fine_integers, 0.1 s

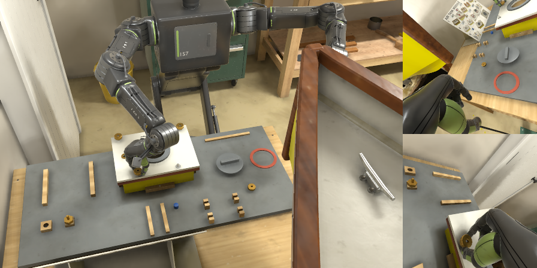R 537 -293 134, 0 -1 -100, -74 -67 0, 9, tips 13 30 124, 15 64 126, 7 45 63, -10 43 56, -22 42 51. L 497 296 191, 1 0 -100, -68 73 -1, 22, tips 15 -21 124, 15 -73 125, 7 -43 74, -10 -40 66, -21 -39 60. Base. Camera 1373 -309 1095, -69 18 -70, 25 97 1
53710,-29342,13415,28684,-12643,82,903,1326,3038,12394,1507,6355,12551,678,4526,6284,-1009,4328,5579,-2203,4215,5100,49732,29626,19061,-11545,29153,-89,2222,1529,-2088,12429,1491,-7315,12541,666,-4305,7431,-968,-4014,6607,-2102,-3938,5978,0,0,0

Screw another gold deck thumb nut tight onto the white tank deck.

53756,-29464,13434,28672,-12649,118,0,1959,4341,12022,1714,5115,12134,672,4457,6274,-1020,4354,5554,-2147,4172,5105,49729,29612,19067,-11550,29164,-83,2192,1500,-2024,12429,1491,-7277,12538,664,-4313,7449,-972,-4063,6547,-2080,-3940,5992,4,-7,-3
